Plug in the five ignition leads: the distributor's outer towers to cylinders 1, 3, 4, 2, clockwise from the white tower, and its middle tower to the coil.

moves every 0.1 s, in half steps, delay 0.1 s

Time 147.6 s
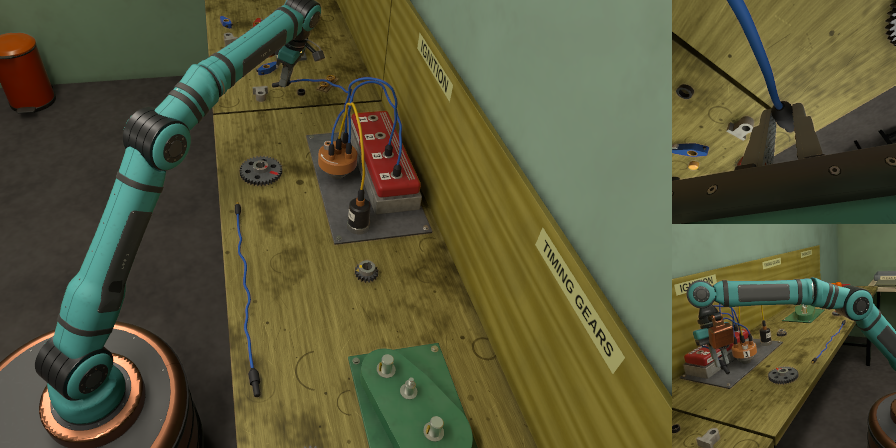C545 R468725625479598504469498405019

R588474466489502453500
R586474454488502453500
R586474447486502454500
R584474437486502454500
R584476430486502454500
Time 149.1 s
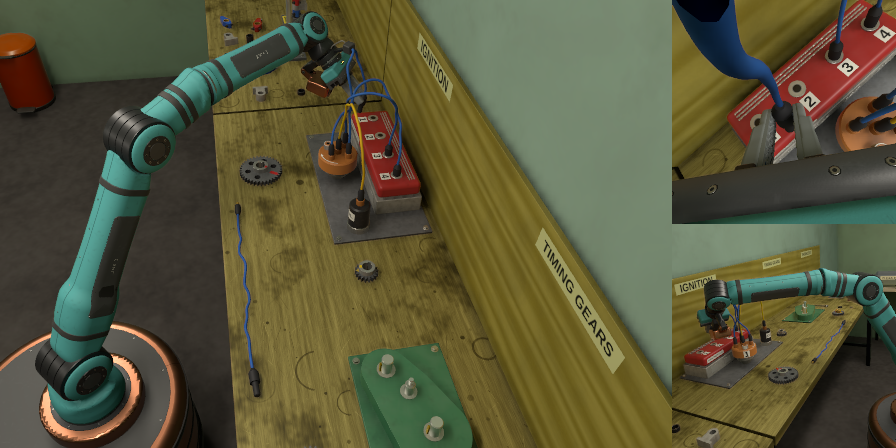C545 R525716588567570475464501407019

R557532454493502483500
R542522464495502487500
R522510479
R508502488
hold
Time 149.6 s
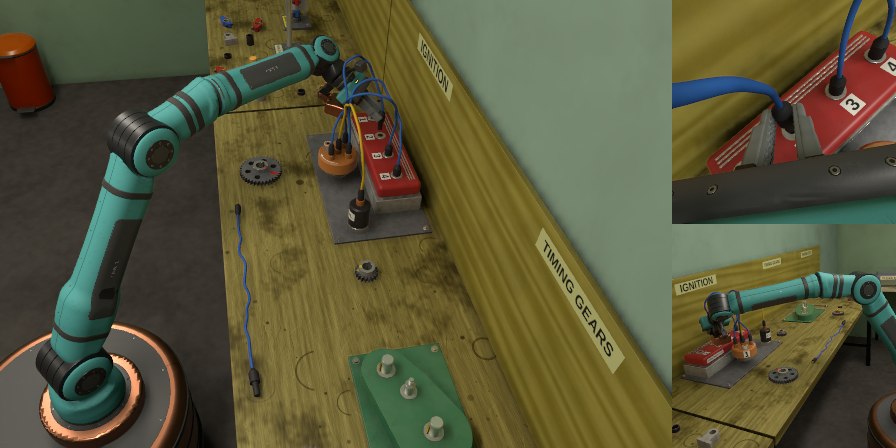C545 R537723579574561471463500407019

hold
hold
hold
hold
hold
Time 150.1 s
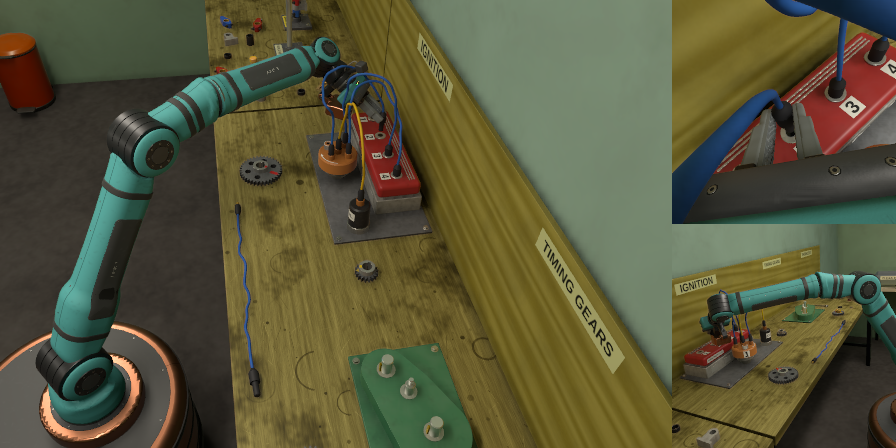C545 R537723579574560471463500407019

hold
hold
hold
hold
hold
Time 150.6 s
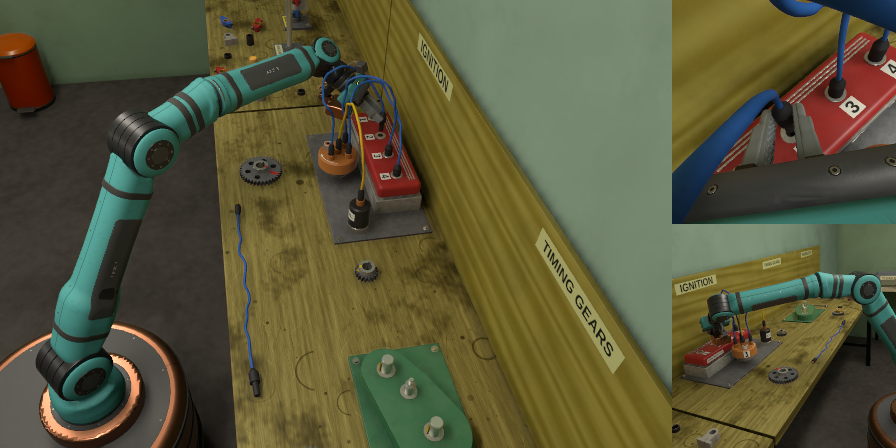C545 R537723579574560471463500407019

R497506499
R498514501
R498524501
R497526499
R499528496
R499528496
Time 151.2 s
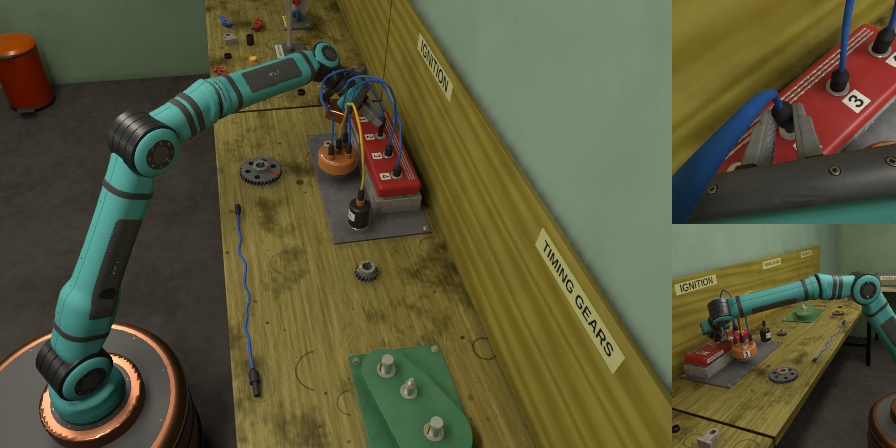C545 R537727579574560471463500407019

R499530498501500502500
R501528497501500504500
R501522497
hold
hold
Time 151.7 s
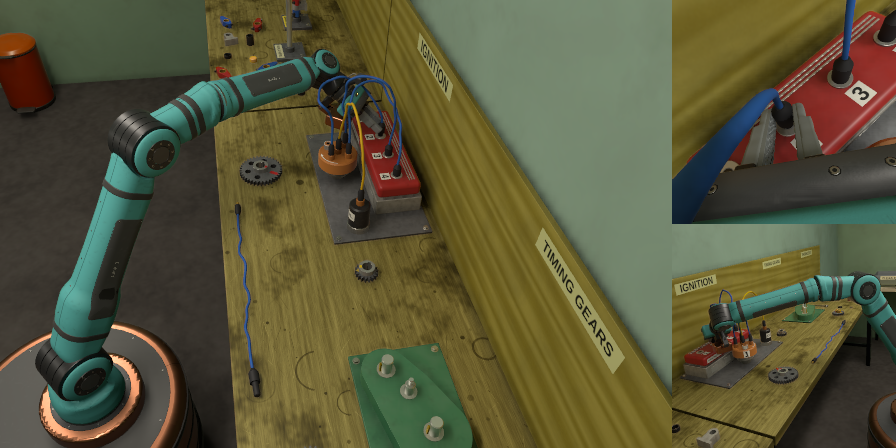C545 R537732579574561471463501407019

R501520497501500504500
R503530497502500506500
R503540497503500507500
R505548496502500510500
R507556495501500513500
R507560495501500514500
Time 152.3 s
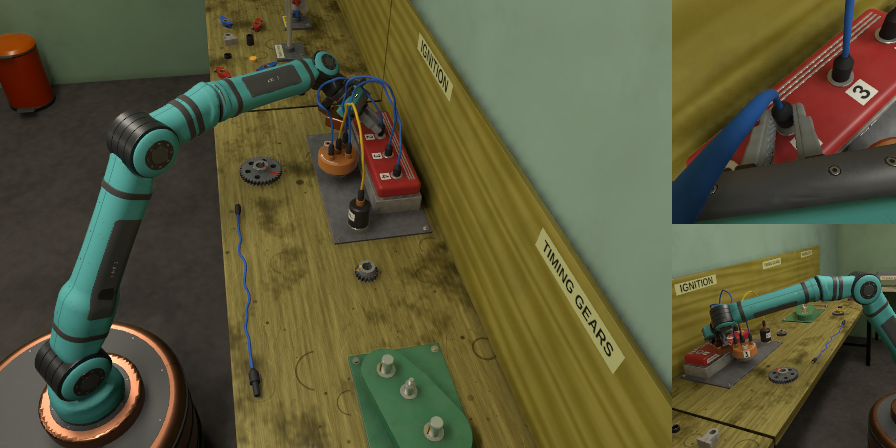C545 R537732579575560472464502407019

R507550495
hold
hold
hold
hold
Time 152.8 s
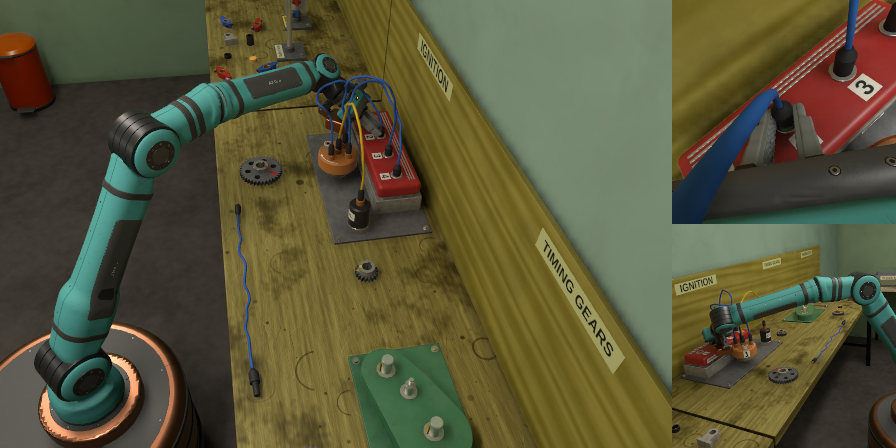C545 R537735579574562472464501407020

R505530496500502506500
R503518497499502503500
R499508498498502501500
R499498498499500498500
R499496496
R499496496
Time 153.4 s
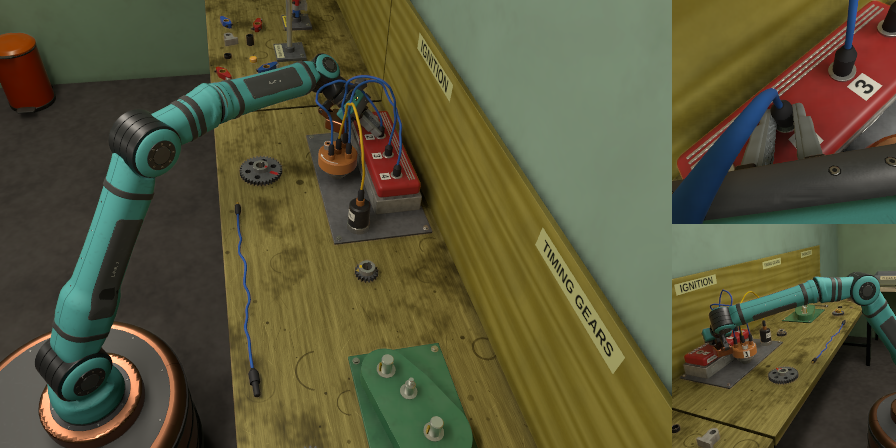C545 R537735579574561471463500407019

hold
hold
R499496496499500498510
R499496498499500498506
hold
R497496499
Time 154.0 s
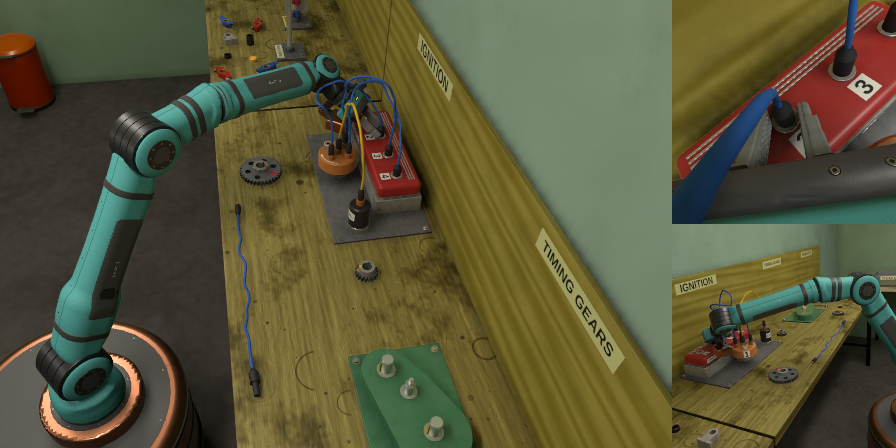C545 R537735579574561471463500407026

R497492497
R497484497
R499474496
R499466498
R499468498
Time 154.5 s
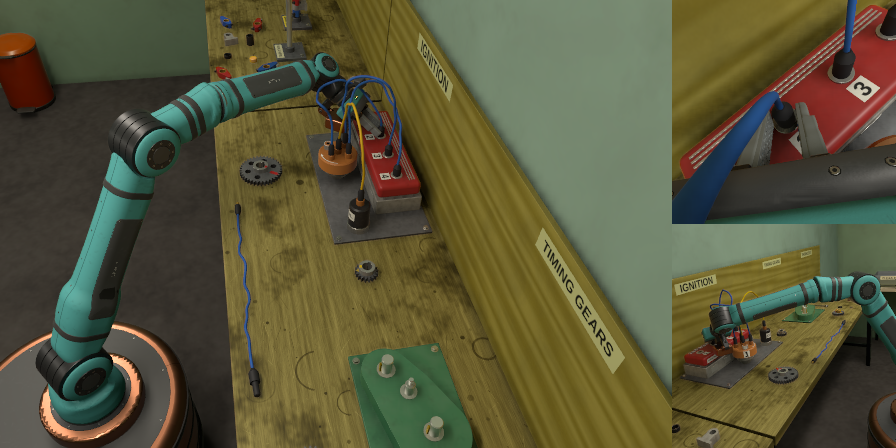C545 R537734579574560471463500407025

hold
hold
hold
hold
R499496496500500500475
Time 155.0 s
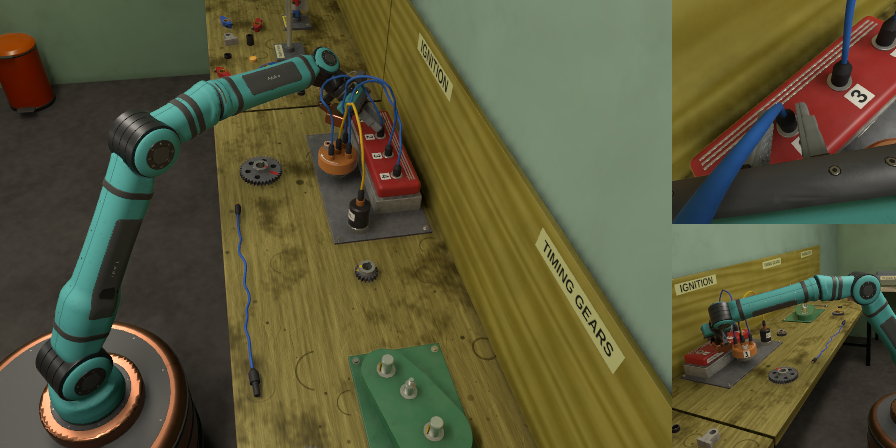C545 R537730579574560471463500407025

hold
hold
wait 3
R499500498501500502500
R503508497502500506500
R505518496503500507500
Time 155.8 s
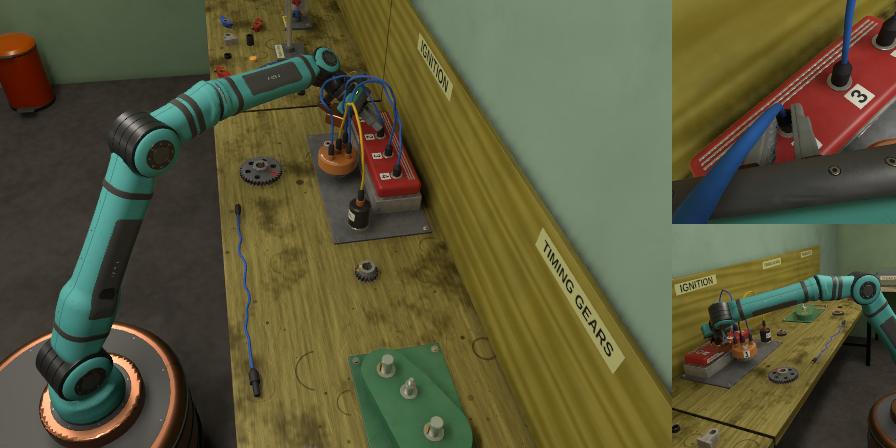C545 R537730579574561471463500407016

R507526495503500507500
R507536495503500507500
R509546494503500507500
R509550494504500509500
hold
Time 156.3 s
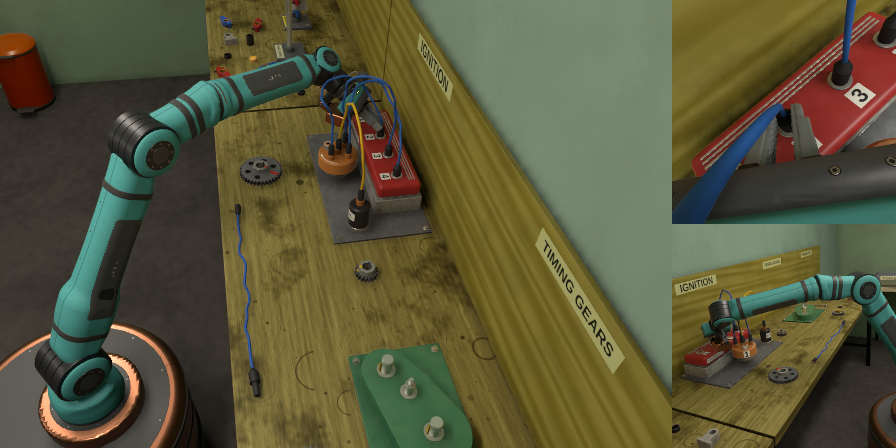C545 R537730579573562473464502407016

hold
hold
R507536495498500505500
R503520497496500501500
R501508497495500498500
R497498499495502498500
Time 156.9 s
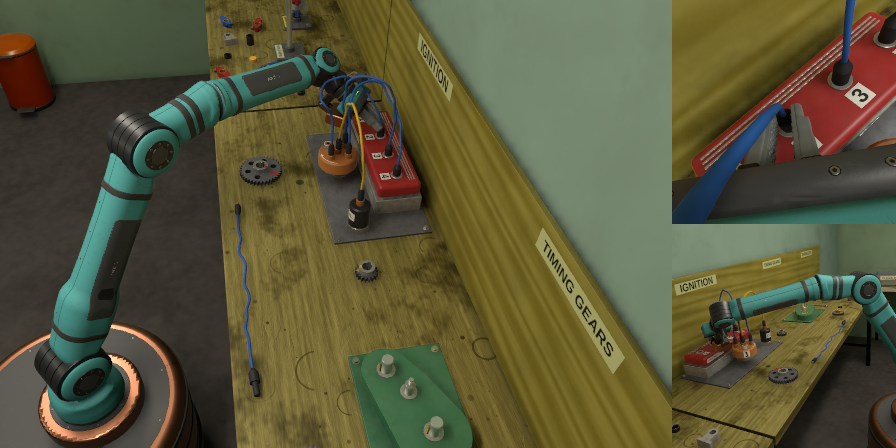C545 R537730579574562473464502407016

R499496496
R499496496
hold
hold
R499496496500498500510
hold
